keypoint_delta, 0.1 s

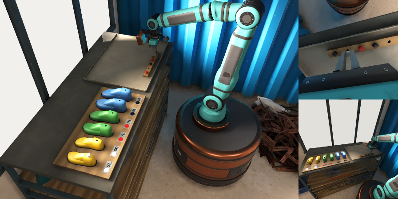R 44 977 1450, 0 100 0, -28 0 -96, 14. Camera 1025, 1 70 72, 100 -1 0

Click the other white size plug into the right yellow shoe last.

R485463460496499487504499514
